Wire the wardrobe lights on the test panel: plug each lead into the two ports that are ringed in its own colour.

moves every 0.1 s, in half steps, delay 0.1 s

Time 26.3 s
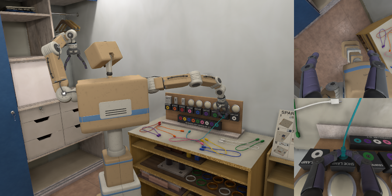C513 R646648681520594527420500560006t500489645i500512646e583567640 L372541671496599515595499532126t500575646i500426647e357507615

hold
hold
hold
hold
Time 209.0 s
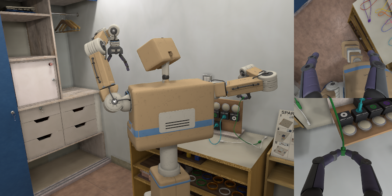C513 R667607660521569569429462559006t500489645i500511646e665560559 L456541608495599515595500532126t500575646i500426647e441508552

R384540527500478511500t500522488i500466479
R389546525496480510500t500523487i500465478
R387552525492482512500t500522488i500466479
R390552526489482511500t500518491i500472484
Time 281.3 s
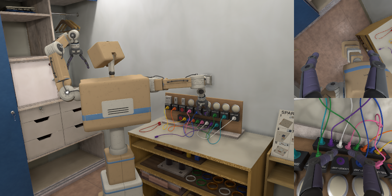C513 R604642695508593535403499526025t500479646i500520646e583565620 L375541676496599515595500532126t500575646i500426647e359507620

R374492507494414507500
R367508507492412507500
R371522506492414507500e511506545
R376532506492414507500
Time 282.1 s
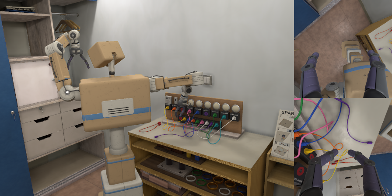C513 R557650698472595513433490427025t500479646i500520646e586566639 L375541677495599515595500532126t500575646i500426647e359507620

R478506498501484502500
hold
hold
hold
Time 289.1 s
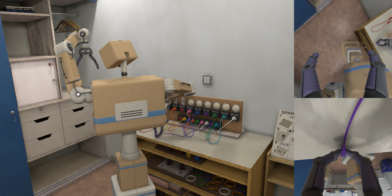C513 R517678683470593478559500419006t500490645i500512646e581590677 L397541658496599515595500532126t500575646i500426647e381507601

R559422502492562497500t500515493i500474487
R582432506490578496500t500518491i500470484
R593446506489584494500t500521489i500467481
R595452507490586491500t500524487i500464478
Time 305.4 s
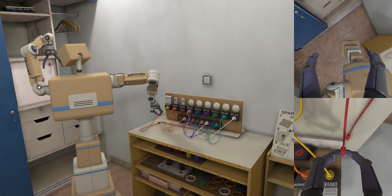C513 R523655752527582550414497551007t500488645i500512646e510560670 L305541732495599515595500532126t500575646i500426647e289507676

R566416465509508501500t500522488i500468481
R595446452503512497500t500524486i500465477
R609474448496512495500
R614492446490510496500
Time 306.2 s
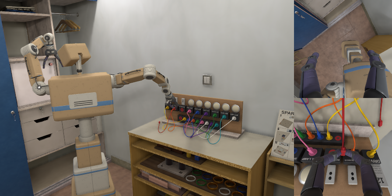C513 R561647735532585542421500561006t500489645i500512645e509558670 L305541732495599515595500532126t500575646i500426647e289507676

R504594500
R498568501500500500500
R497538499
R497520499t500522488i500467480
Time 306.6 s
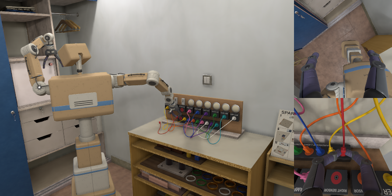C513 R563666735531586541421500561006t500489645i500512645e512569674 L305541732495599515595500532126t500575646i500426647e289507676

R497510499t500516492i500475487
R497506499t500510496i500483493
hold
hold
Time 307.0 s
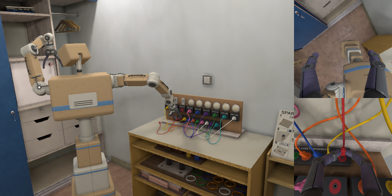C513 R563668735532586541421500561008t500488645i500512646e513570675 L305541732495599515595500532126t500575646i500426647e289507676

Rt500512495
hold
hold
R507496506500498500500
R515496516500496500500
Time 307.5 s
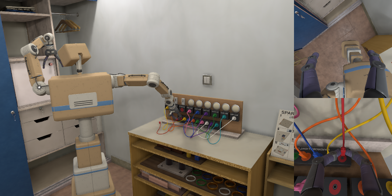C513 R563668736531586541420500561008t500488645i500512646e513571676 L305541732495599515595500532126t500575646i500426647e289507676

R513498516
R509498512
R507496508500500500500
R507496508
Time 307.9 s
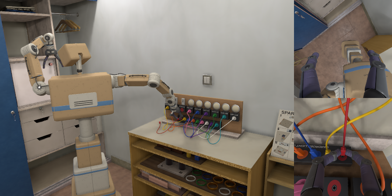C513 R566669739531586541420500560008t500488645i500512646e514572679 L305541732495599515595500532126t500575646i500426647e289507676

R506496509
R504496505
R504496505
R505498507t500514494i500479490
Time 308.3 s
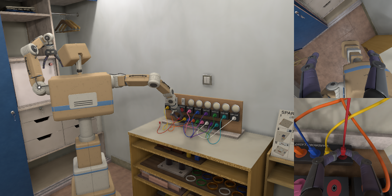C513 R567668740530586541420500560008t500488645i500512646e514572681 L305541732495599515595500532126t500575646i500426647e289507676

R506498509t500517492i500475487
R506498509t500519490i500471484
R510498513t500522488i500468481
R511498517t500524487i500465479
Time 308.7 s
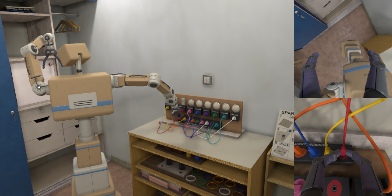C513 R568669741530586541420500560006t500489645i500512646e515573682 L305541732495599515595499532126t500575646i500426647e290507676

Rt500524486i500464477
R507498512
hold
hold
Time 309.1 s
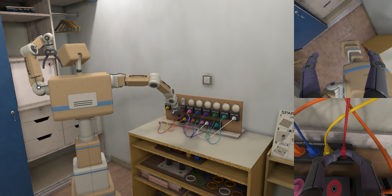C513 R568669742530586541420500560006t500489644i500512645e515573683 L305541732496599515595499532126t500575646i500426647e289507676

R507498512
R508500514
hold
hold
hold
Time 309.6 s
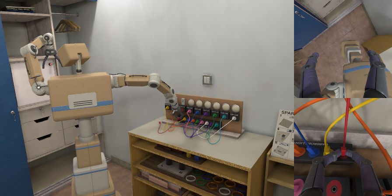C513 R568669742530586540420500560006t500489644i500512645e515573684 L305541732496599515595499532126t500575646i500426647e289507676

R503498507t500513495i500480491
R499498503t500499500i500499500
R498500501t500498500i500502500
R497500499t500496500i500504500
R495498498t500495500i500506500
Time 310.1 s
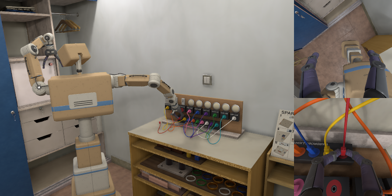C513 R568669742531586541420500560012t500486645i500514646e515573683 L305541732495599515595500532126t500575646i500426647e290507676

R493494492t500493501i500506501
R485474478t500494501
R476448467500498500500t500497501
R477416468e482444454
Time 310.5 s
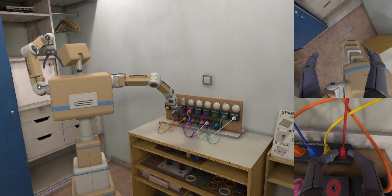C513 R566666739531586541420500560023t500480646i500520647e513568677 L305541733495599515595500532126t500575646i500426647e289507676

R479394478e477434459
R462394502496488501500e479428478
R441404525493478503500
R414440545491472506500
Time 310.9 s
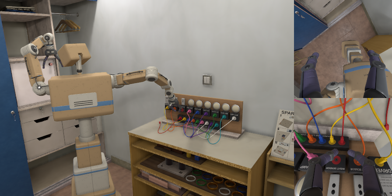C513 R559645737528587541416501554024t500479646i500520647e509553672 L305541732495599515595500532126t500575646i500426647e289507676

R395474555490468508500
R385492558492466507500
R385496557494468507500
R384500555494468507500
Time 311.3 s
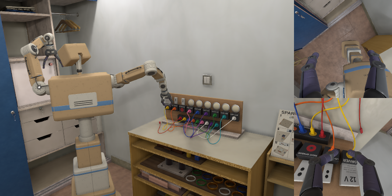C513 R537640749515590540406501535024t500479646i500520647e508547677 L305541732495599515595500532126t500575646i500426647e289507676

R391512552496470506500
R429550537497480503500
R471590518496490501500
R500614506
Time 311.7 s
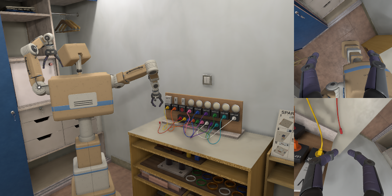C513 R518648758506592539402499517024t500480646i500520647e513552688 L305541732496599515595500532126t500575646i500426647e289507676

R514612499497500499500
R516590496
R511560496499500498500
R507534495
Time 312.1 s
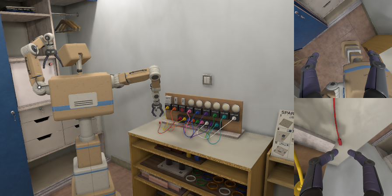C513 R521670759505593537401499517024t500480646i500520647e515562698 L305541732495599515595500532126t500575646i500426647e289507676

R505518496e502516506
R503508497
R501504497
hold
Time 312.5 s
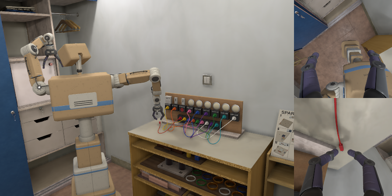C513 R522675759506593537401500516024t500480646i500520647e516565699 L305541732495599515595500532126t500575646i500426647e289507676

hold
hold
R502516499501496497500
R506534500501494497500
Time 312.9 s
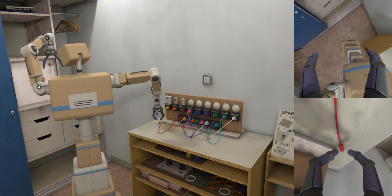C513 R522677759506593537401500515024t500480646i500520647e516565700 L305541732495599515595500532126t500575646i500426647e289507676

R507534502
R504524500500498500500
R499516498
R497510497
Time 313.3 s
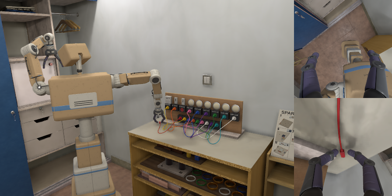C513 R523683759505593537401500513024t500480646i500520647e516569705 L305541732495599515595500532126t500575646i500426647e289507676

R491504499500496500500
R485498500500492500500
R480496499500492500500
R483496500502492499500
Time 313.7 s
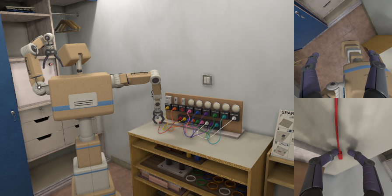C513 R521684760504593537400500509024t500479646i500520647e516569706 L305541732495599515595500532126t500575646i500426647e289507676

R488496507500490500500
R494496513500490500500
R495498515500490500500
R493498516500492500500
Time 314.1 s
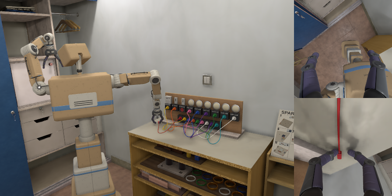C513 R519684762501593538400500502024t500480646i500520647e515570708 L305541732495599515595500532126t500575646i500426647e289507676

hold
R498496501500498500500
hold
hold
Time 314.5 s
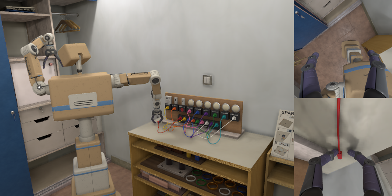C513 R518684764500593537400500499024t500479646i500520647e515570708 L305541732495599515595500532126t500575646i500426647e289507676

R492498497502498499500
R485498495502496499500
R483498494500496500500
R485498495500496500500
R492498497500494500500
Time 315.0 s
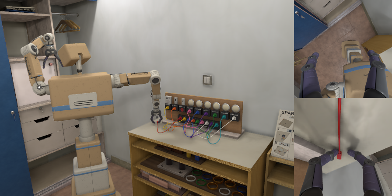C513 R516684763499593538400501497023t500479646i500519646e515570708 L305541732495599515595500532126t500575646i500426647e289507676

R501496497500494500500
R509496501500496500500
R513498506500496500500
R509498518500496500500
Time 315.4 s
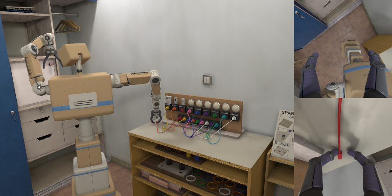C513 R517684764498593538400500493024t500479646i500520647e515570709 L305541732495599515595500532126t500575646i500426647e289507676

R503498525500496500500
R499498520
hold
R497496499
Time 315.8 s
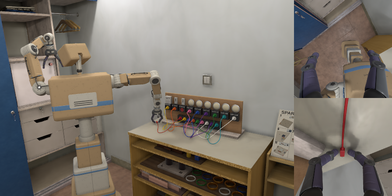C513 R518684768497593537400500491024t500480646i500520646e515571711 L305541732495599515595500532126t500575646i500426647e289507676

hold
Ri500499500
R500498500502498499500t500505499i500493498
R501500502500496500500t500510497i500485495
R500500500500498500500t500518493i500474489
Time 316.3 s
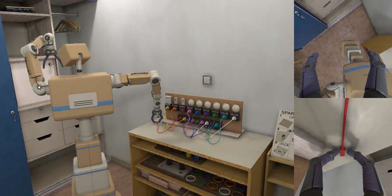C513 R518684768496593538401500490014t500484645i500514645e515571711 L305541732495599515595500532126t500575646i500426647e289507676

Rt500523489i500469483
Rt500515493i500480490
Rt500515494i500481491
Ri500480490
R499496498t500516493i500479490
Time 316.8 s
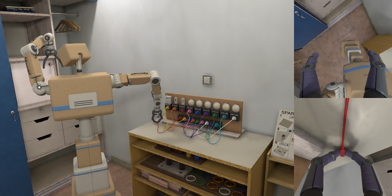C513 R518684768496593538401500490007t500487644i500510644e515572711 L305541732495599515595500532126t500575646i500426647e289507676

R497492497t500517492i500477488
R492470490t500518492i500476488
R487442484503500501500i500475487
R484410476503500503500t500518491i500474486e504456428
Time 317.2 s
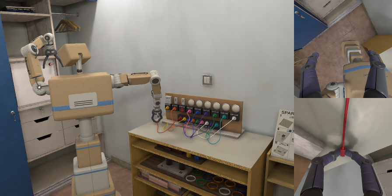C513 R517681767496593538401500490007t500487644i500511644e516568706 L305541733495599515595500532126t500575646i500426647e289507675

R482390477503500503500t500520489i500471483e498450419
R487376484503502503500t500523487i500468480
R494374490501504504500
R507378486506514509500i500467480
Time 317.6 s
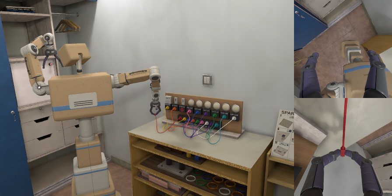C513 R514657763496591540400499491007t500488644i500511644e514556690 L305541732495599515595500532126t500575646i500426647e289507676

R523394478509526512500
R556436456503534507500
R586478436495536504500
R602496425492540501500e492498473
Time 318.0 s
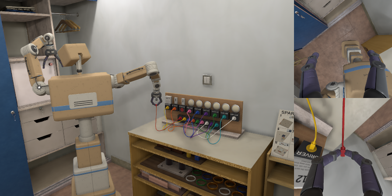C513 R522640757499590543401494511007t500488644i500511644e509549679 L305541732495599515595500532126t500575646i500426647e289507676

R603498424491542499500
R603496423493542498500
R599496424494540496500
R599504430495540493500
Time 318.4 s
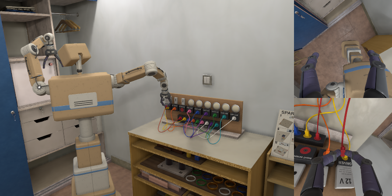C513 R545640741511592537409495540007t500488644i500511644e508549674 L305541732495599515595500532126t500575646i500426647e289507676

R595514441497538493500
R573526467498526494500
R545532493498512494500
R521526505499506496500
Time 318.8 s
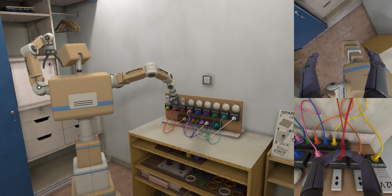C513 R564645731522593531420499560007t500488644i500511644e511554677 L305541732495599515595500532126t500575646i500426647e289507676

R507514506
R500506504
R499502503
R500500500
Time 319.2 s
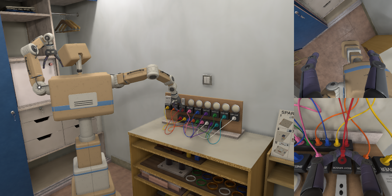C513 R566648733523592530421500561007t500488644i500511644e512556679 L305541732495599515595500532126t500575646i500426647e289507676

hold
hold
hold
R507496508498500501500
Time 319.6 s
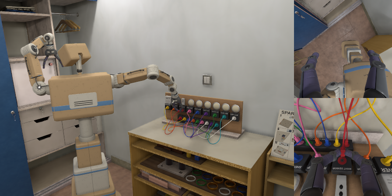C513 R566649733523592530421500561007t500488644i500511644e512556679 L305541732495599515595500532126t500575646i500426647e289507676

R515496516
R514498518499500503500
R510498513
R507496508
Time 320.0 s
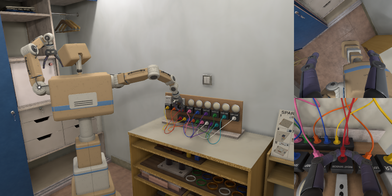C513 R569649737522593529421500561007t500488644i500511644e513557685 L305541732495599515595500532126t500575646i500426647e289507676

R506496504
R504496505
R504496505
R505496507
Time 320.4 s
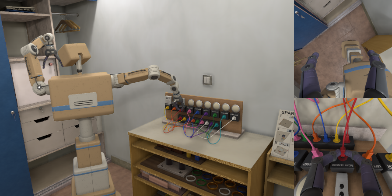C513 R570649738522593529421500561006t500488644i500511644e514558687 L305541732495599515595500532126t500575646i500426647e289507676

R505498507
R505498507
R506498509
R510498513
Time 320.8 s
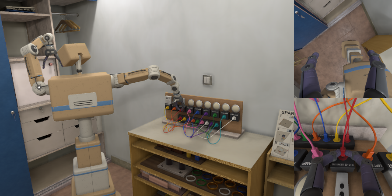C513 R571649738522593529421500561006t500488644i500511644e514558689 L305541732495599515595500532126t500575646i500426647e290507676

R513498516
R510498515
hold
hold
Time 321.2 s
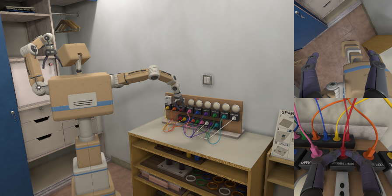C513 R571649739522593528421500561006t500488644i500511644e514559690 L305541732496599515595499532126t500575646i500426647e290507676

hold
R502498506t500516492i500475487
R500498500t500505498i500492497
R497498499t500499500i500501500
R497498499t500497500i500503500
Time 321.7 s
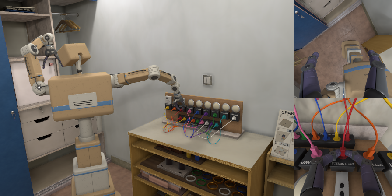C513 R571649739522593529421500561009t500487644i500512645e514559689 L305541732495599515595500532126t500575646i500426647e290507676

R497498497t500497500i500503500
R495496493
R490486487
R486478480502498499500t500499500i500502500
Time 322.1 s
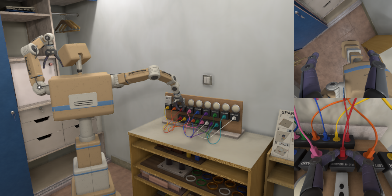C513 R570648738522593529421500561014t500484644i500515645e514558687 L305541733495599515595500532126t500575646i500426647e289507676

R480472476503498497500t500498501i500503501
R477470470503496497500t500497501i500504501
R476470467504496499500t500497501i500504502
R474472467
